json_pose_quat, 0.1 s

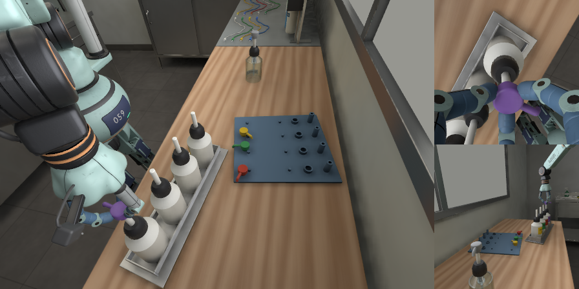R 403 -388 225, -5 -4 -100, -99 11 5, 22, tips 0 -18 145, 18 10 145, -16 10 145. Base. Camera 642 -504 556, -23 64 -73, 97 23 -10
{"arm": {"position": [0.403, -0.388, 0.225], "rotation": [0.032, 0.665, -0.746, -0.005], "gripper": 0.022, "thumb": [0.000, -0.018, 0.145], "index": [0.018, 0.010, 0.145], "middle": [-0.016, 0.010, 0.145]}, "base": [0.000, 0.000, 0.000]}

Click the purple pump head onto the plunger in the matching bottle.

{"arm": {"position": [0.404, -0.388, 0.231], "rotation": [0.032, 0.666, -0.746, -0.006], "gripper": 0.008, "thumb": [0.000, 0.010, 0.128], "index": [-0.018, -0.010, 0.118], "middle": [0.018, -0.010, 0.118]}}
